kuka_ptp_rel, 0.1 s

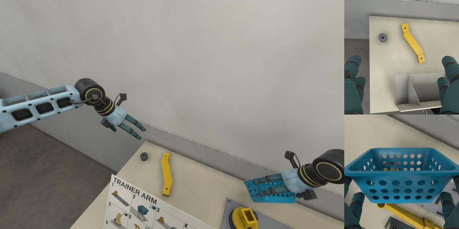R joints 96 72 -113 110 85 -60 117, 467 -304 255, 18 13 -98, 21 -97 -9, 112, tips 18 -76 124, 19 78 123, -19 69 129, -19 -68 129. L joints 110 70 -110 105 -83 65 -69, 525 289 379, 31 -21 -93, -25 -96 14, 112, tips 19 66 131, 19 -66 131, -19 -66 131, -19 66 131. Torso joints 928. Base. Head 12 38. Camera 139 17 791, 77 17 -61, 22 -98 0

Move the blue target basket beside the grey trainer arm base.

R: PTP_REL {A1 0.00, A2 -0.16, A3 0.01, A4 -0.05, A5 -0.01, A6 -0.03, A7 0.12}
L: PTP_REL {A1 -0.06, A2 0.00, A3 -0.01, A4 -0.17, A5 0.08, A6 -0.04, A7 -0.19}
SET_base({forward -3.4, left -20.0, turn_left -0.86})
